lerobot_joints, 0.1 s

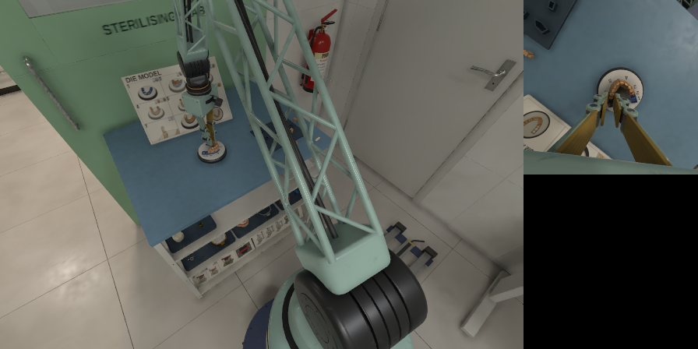R joints 8 47 101 0 32 144, 820 -111 62, 0 0 -100, -47 88 0, 14. Torso joints 156. Base. Camera 42 165 761, 52 -37 -77, -58 -81 0
{"j1.pos": 8.0, "j2.pos": 47.1, "j3.pos": 100.6, "j4.pos": -0.1, "j5.pos": 32.1, "j6.pos": 143.9, "grip.pos": 8, "t1.pos": 156.1, "forward.pos": 0.0, "left.pos": 0.0, "turn_left.pos": 0.0}

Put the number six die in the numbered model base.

{"j1.pos": 8.0, "j2.pos": 47.1, "j3.pos": 100.7, "j4.pos": -0.1, "j5.pos": 32.0, "j6.pos": 144.0, "grip.pos": 16, "t1.pos": 156.0, "forward.pos": 0.0, "left.pos": 0.0, "turn_left.pos": 0.0}
